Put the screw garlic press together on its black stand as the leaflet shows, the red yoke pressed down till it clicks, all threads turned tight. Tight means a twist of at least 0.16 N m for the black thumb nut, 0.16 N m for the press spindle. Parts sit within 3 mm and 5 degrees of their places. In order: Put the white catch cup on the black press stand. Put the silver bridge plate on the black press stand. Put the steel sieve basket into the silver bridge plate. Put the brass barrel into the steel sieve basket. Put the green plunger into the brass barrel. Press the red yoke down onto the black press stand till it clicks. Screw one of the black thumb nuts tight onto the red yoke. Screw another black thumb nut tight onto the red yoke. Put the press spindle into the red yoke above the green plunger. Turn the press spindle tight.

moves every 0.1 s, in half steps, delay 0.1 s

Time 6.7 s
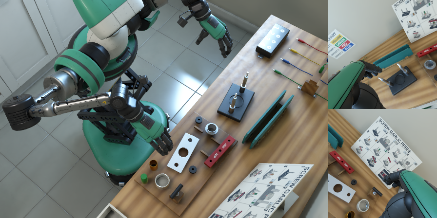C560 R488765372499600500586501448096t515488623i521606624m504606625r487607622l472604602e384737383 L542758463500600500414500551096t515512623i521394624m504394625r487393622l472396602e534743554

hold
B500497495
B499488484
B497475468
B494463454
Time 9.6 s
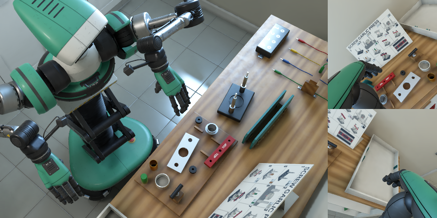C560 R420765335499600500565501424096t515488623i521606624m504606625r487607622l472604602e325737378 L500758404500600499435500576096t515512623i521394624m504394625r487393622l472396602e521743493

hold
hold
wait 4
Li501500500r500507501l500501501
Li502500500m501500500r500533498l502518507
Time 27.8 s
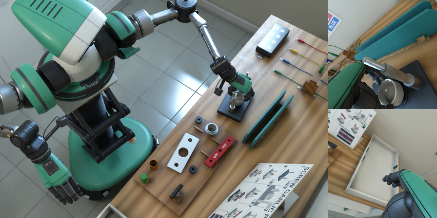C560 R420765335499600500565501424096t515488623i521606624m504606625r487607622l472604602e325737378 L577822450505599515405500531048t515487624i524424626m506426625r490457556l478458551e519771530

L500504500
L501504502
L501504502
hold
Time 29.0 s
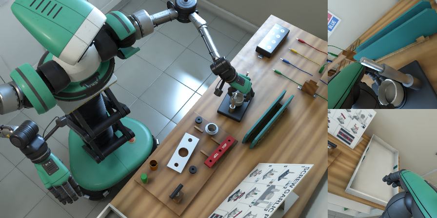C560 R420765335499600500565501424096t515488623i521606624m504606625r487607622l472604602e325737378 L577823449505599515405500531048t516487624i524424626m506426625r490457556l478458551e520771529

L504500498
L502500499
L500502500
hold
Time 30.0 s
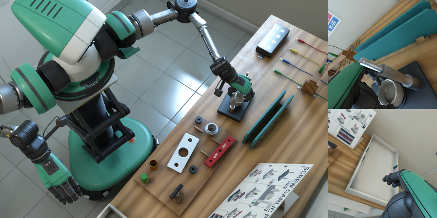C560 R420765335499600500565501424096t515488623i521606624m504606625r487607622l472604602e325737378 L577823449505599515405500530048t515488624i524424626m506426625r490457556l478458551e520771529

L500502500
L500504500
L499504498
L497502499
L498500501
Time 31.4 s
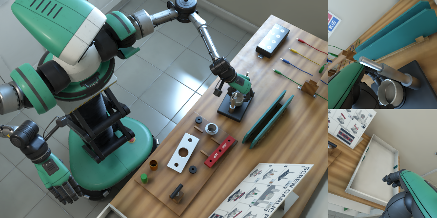C560 R420765335499600500565501424096t515488623i521606624m504606625r487607622l472604602e325737378 L577823449505599515405500531047t514487624i524424626m506426625r490457556l478458551e520771530

hold
L500506500
L499504503
L500500504
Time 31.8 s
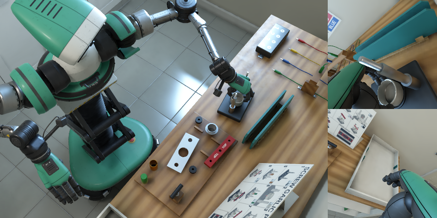C560 R420765335499600500565501424096t515488623i521606624m504606625r487607622l472604602e325737378 L577823449505599515405500531047t514487624i524424626m506426625r490457556l478458551e520771530

L502502504
hold
hold
L500504500
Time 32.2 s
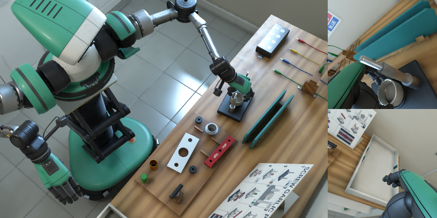C560 R420765335499600500565501424096t515488623i521606624m504606625r487607622l472604602e325737378 L577823449505599515405500531047t514487624i524424626m506426625r490457556l478458551e519771530

Lt502481498
L502500504
L504500503
hold
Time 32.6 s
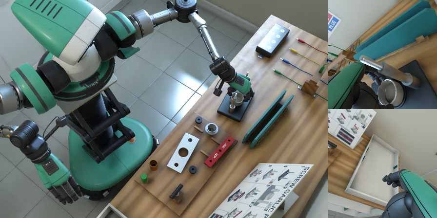C560 R420765335499600500565501424096t515488623i521606624m504606625r487607622l472604602e325737378 L577823449505599515405500531048t515487624i524424626m506426625r490457556l478458551e519771530

L500502500
L500504500
hold
L501504502
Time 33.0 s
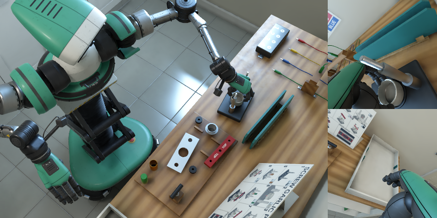C560 R420765335499600500565501424096t515488623i521606624m504606625r487607622l472604602e325737378 L577823449505599515405500531048t515488624i524424626m506426625r490457556l478458551e519771530

L504500505
L506500504
L505500502
L504498500
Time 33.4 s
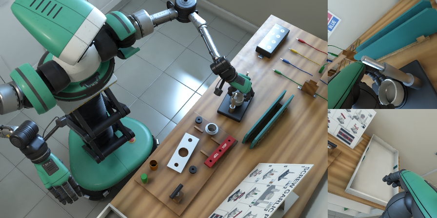C560 R420765335499600500565501424096t515488623i521606624m504606625r487607622l472604602e325737378 L577822450505599515405500531048t516488624i524424626m506426625r490457556l478458551e519771530

L503500501
L500502500
hold
L501504502t499480497m500506498
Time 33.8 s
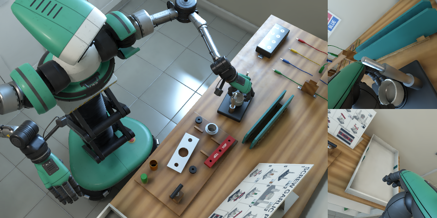C560 R420765335499600500565501424096t515488623i521606624m504606625r487607622l472604602e325737378 L577822449505599515405500531048t516488624i524424626m506426625r490457556l478458551e520771530

L501504502
L503504501
L504500500
hold
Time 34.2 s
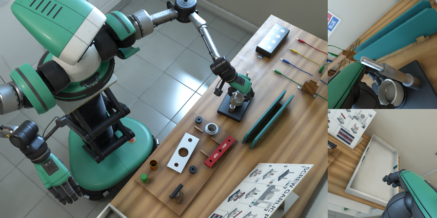C560 R420765335499600500565501424096t515488623i521606624m504606625r487607622l472604602e325737378 L577822449505599515405500531048t515488624i524424626m506426625r490457556l478458551e520771529

L503500501
L500502500
L500504500
hold
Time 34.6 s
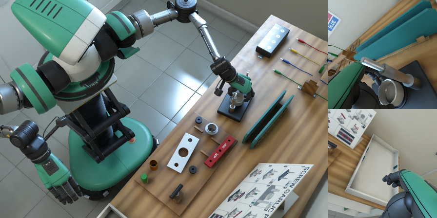C560 R420765335499600500565501424096t515488623i521606624m504606625r487607622l472604602e325737378 L577823449505599515405500531048t515488624i524424626m506426625r490457556l478458551e520771529

L503504501
L504502498
L502500499
L502502499
hold
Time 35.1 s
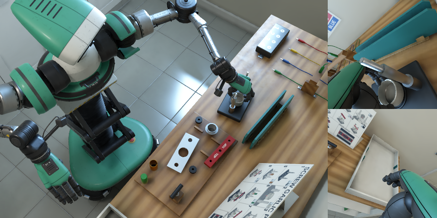C560 R420765335499600500565501424096t515488623i521606624m504606625r487607622l472604602e325737378 L577823449505599515405500530048t515487624i524424626m506426625r490457556l478458551e520771529

L500504500
hold
L501502497
L503498496
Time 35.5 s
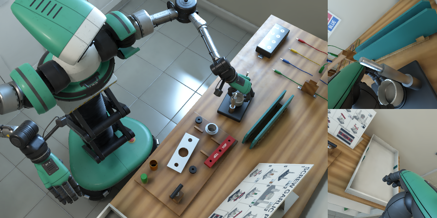C560 R420765335499600500565501424096t515488623i521606624m504606625r487607622l472604602e325737378 L577823449505599515405500530048t515488624i524424626m506426625r490457556l478458551e520771529

L502500499
L500502500
hold
L500504500
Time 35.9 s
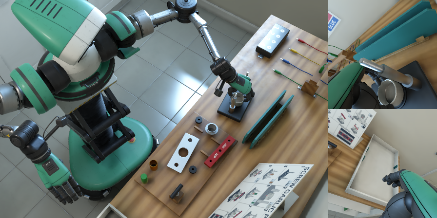C560 R420765335499600500565501424096t515488623i521606624m504606625r487607622l472604602e325737378 L577823449505599515405500530048t514487624i524424626m506426625r490457556l478458551e520771529

hold
L501502497
L501500497
L499500498
L500502500
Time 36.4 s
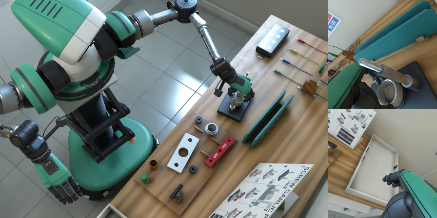C560 R420765335499600500565501424096t515488623i521606624m504606625r487607622l472604602e325737378 L577823449505599515405500530048t514487624i524424626m506426625r490457556l478458551e520771529

hold
L500504500t503481497m500507499
hold
L498502496
L499500498
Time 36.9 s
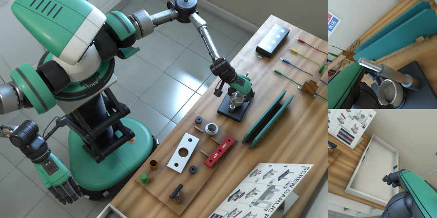C560 R420765335499600500565501424096t515488623i521606624m504606625r487607622l472604602e325737378 L577823449505599515405500531048t515487624i524424626m506426625r490457556l478458551e520771529

L500500500
L501502502
hold
L500504500
hold
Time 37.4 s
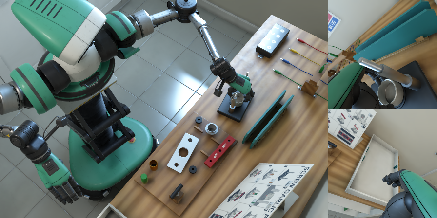C560 R420765335499600500565501424096t515488623i521606624m504606625r487607622l472604602e325737378 L577823449505599515405500531048t515487624i524424626m506426625r490457556l478458551e520771529

L497500499
hold
L500502500
hold
hold
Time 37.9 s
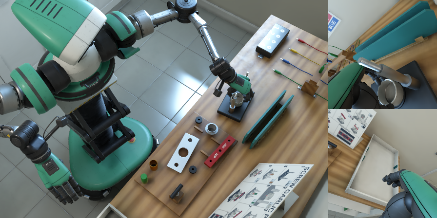C560 R420765335499600500565501424096t515488623i521606624m504606625r487607622l472604602e325737378 L577823449505599515405500531048t515487624i524424626m506426625r490457556l478458551e520771529

L502504499
L500502500
L497500504
L500500500
hold
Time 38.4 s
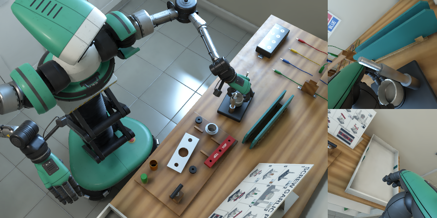C560 R420765335499600500565501424096t515488623i521606624m504606625r487607622l472604602e325737378 L576823449505599515405500531048t515487624i524424626m506426625r490457556l478458551e520771529

L504502498
L502504499
hold
L498504501
L497502504
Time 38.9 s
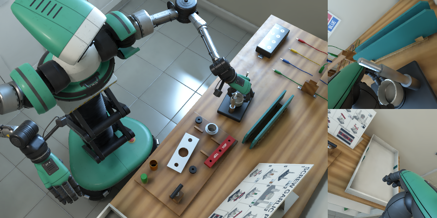C560 R420765335499600500565501424096t515488623i521606624m504606625r487607622l472604602e325737378 L577823449505599515405500531048t515487624i524424626m506426625r490457556l478458551e520771529

L498500505
L498498505
L498496505
L500498504
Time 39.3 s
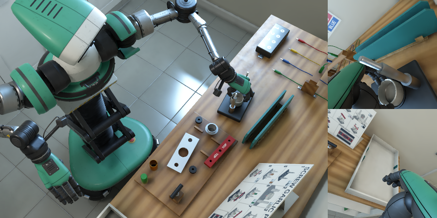C560 R420765335499600500565501424096t515488623i521606624m504606625r487607622l472604602e325737378 L576823449505599515405500531048t515487624i524424626m506426625r490457556l478458551e519771530

L502498504t500481498i499510498
L504496503
L503498501
L500500500
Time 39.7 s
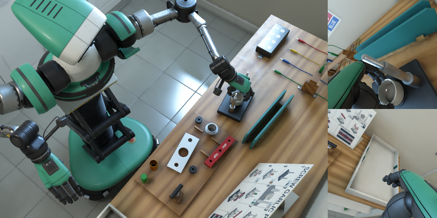C560 R420765335499600500565501424096t515488623i521606624m504606625r487607622l472604602e325737378 L577822450505599515405500531048t515487624i524424626m506425625r490457556l478458551e519771530

L500504500
L498504501
hold
L501504502
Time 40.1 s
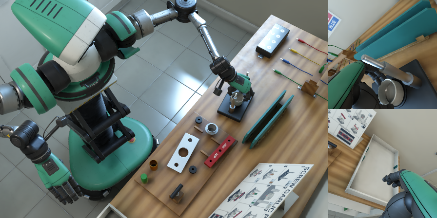C560 R420765335499600500565501424096t515488623i521606624m504606625r487607622l472604602e325737378 L577822450505599515405500531047t515487624i524423626m506425625r490457556l478458551e519771530

hold
L502500504
hold
L501502502
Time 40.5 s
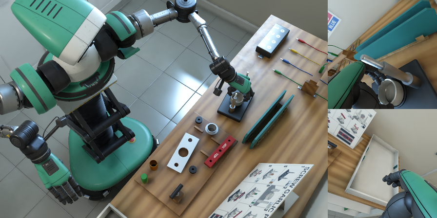C560 R420765335499600500565501424096t515488623i521606624m504606625r487607622l472604602e325737378 L577822450505599515405500531047t515487624i524423625m506425625r490457556l478458551e519771530

hold
L500504500
hold
L504502503
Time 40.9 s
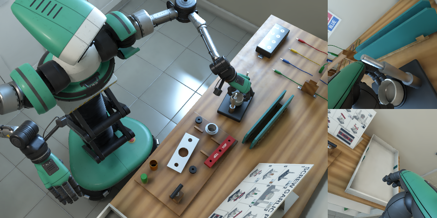C560 R420765335499600500565501424096t515488623i521606624m504606625r487607622l472604602e325737378 L577823450505599515405500531047t515487624i524423625m506425625r490457556l478458551e519771530

L504500503
hold
L503502501
L500504500
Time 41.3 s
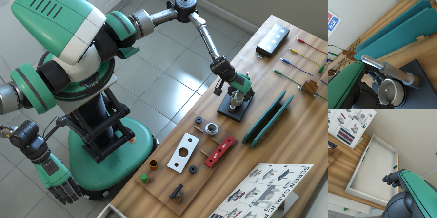C560 R420765335499600500565501424096t515488623i521606624m504606625r487607622l472604602e325737378 L577822450505599515405500531047t515487625i524424625m506425625r490457556l478458551e519771530

L500504500
hold
L505502502
L505500502
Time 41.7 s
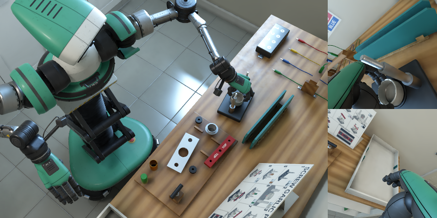C560 R420765335499600500565501424096t515488623i521606624m504606625r487607622l472604602e325737378 L577823450505599515405500531047t515487625i524424625m506425625r490457556l478458551e519772530

L503500501
L500502500
L500504500
hold
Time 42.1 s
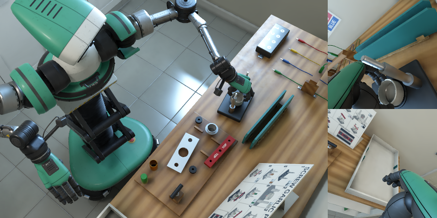C560 R420765335499600500565501424096t515488623i521606624m504606625r487607622l472604602e325737378 L577823450505599515405500531047t515487625i524424625m506426625r490457556l478458551e519772530

hold
L505500502
L504500500t502481497
L502502499
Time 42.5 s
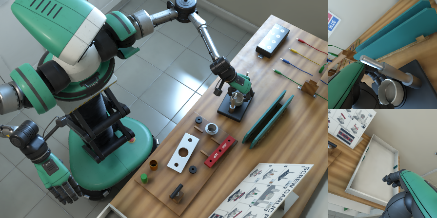C560 R420765335499600500565501424096t515488623i521606624m504606625r487607622l472604602e325737378 L577822450505599515405500531048t515487625i524424625m506426625r490457556l478458551e519771530

hold
L500504500
hold
hold
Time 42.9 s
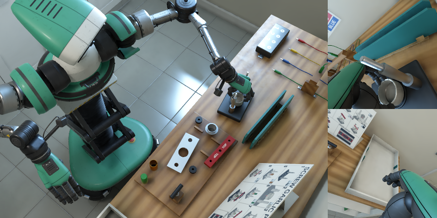C560 R420765335499600500565501424096t515488623i521606624m504606625r487607622l472604602e325737378 L577823449505599515405500531047t516487624i524424625m506426625r490457556l478458551e520772530

L500496500
L501494502t500481497
hold
L500496500
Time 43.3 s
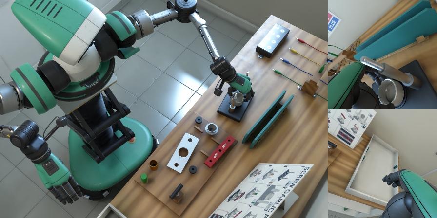C560 R421765335499600500565501424096t515488623i521606624m504606625r487607622l472604602e325737378 L577822450505599515405500531047t516487624i524424625m506426625r490457556l478458551e519771530

hold
hold
hold
L502500499
hold
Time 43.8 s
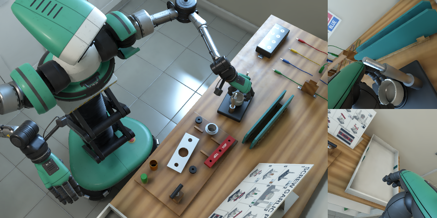C560 R420765335499600500565501424096t515488623i521606624m504606625r487607622l472604602e325737378 L577822449505599515405500531047t515487624i524424625m506425625r490457556l478458551e519771530

L500502500
L500506500
L500510500
L501512502
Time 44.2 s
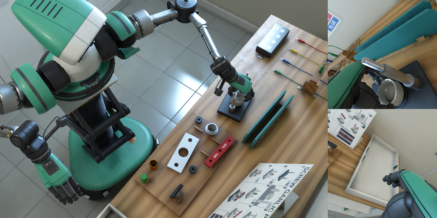C560 R420765335499600500565501424096t515488623i521606624m504606625r487607622l472604602e325737378 L577822449505599515405500531048t515487624i524424625m506426625r490457556l478458551e520772529

L501498502
hold
hold
hold
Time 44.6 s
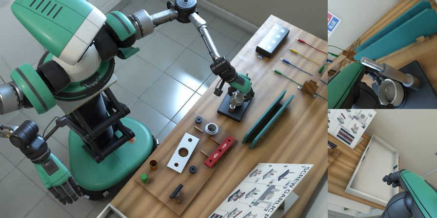C560 R420765335499600500565501424096t515488623i521606624m504606625r487607622l472604602e325737378 L577822449505599515405500531048t515487624i524424625m506426625r490457556l478458551e520772529

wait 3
L501502502
hold
L501504502
hold
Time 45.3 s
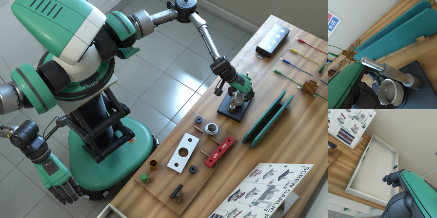C560 R420765335499600500565501424096t515488623i521606624m504606625r487607622l472604602e325737378 L577822449505599515405500531048t515487624i524424625m506426625r490457556l478458551e520772530

hold
hold
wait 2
L500504500
hold
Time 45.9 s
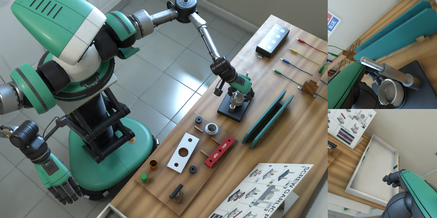C560 R420765335499600500565501424096t515488623i521606624m504606625r487607622l472604602e325737378 L577822449505599515405500531048t515487624i524424625m506426625r490457556l478458551e520772529

hold
L501500502
L503498501
L502498499
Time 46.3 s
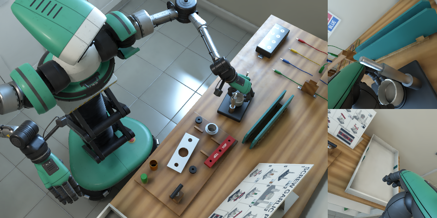C560 R420765335499600500565501424096t515488623i521606624m504606625r487607622l472604602e325737378 L577823449505599515405500531048t515487624i524424625m506426625r490457556l478458551e520772529

L500500500
L500502500
L500504500
hold
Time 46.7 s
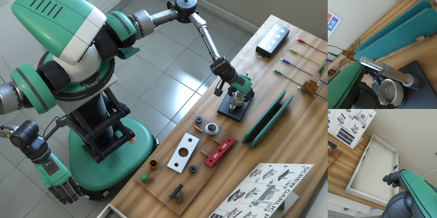C560 R420765335499600500565501424096t515488623i521606624m504606625r487607622l472604602e325737378 L577823449505599515405500531048t515487624i524424625m506426625r490457556l478458551e520772529

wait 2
L500506500
hold
L501504502
hold
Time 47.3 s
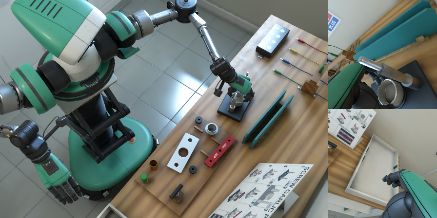C560 R420765335499600500565501424096t515488623i521606624m504606625r487607622l472604602e325737378 L577823449505599515405500531047t515487624i524424625m506426625r490457556l478458551e520772529

hold
hold
L500502500
hold
L501502502
L499500503
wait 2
L500502500
hold
L500504500
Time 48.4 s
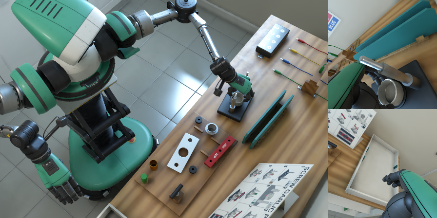C560 R420765335499600500565501424096t515488623i521606624m504606625r487607622l472604602e325737378 L577823449505599515405500531047t515487624i524424625m506426625r490457556l478458551e520772530

L501502502
L502500504
hold
L503502501
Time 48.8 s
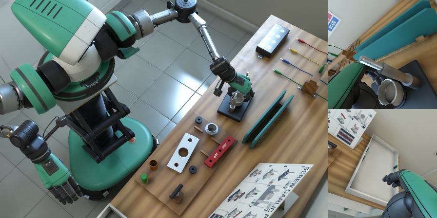C560 R420765335499600500565501424096t515488623i521606624m504606625r487607622l472604602e325737378 L577823449505599515405500531047t515487624i524424625m506426625r490457556l478458551e519772530

hold
L500504500
L501504502
L505502502
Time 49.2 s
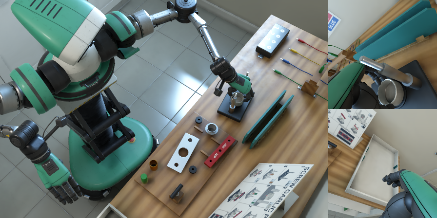C560 R420765335499600500565501424096t515488623i521606624m504606625r487607622l472604602e325737378 L577823449505599515405500531047t515487624i524424625m506426625r490457556l478458551e519772530

L503500501
L502502499
hold
hold
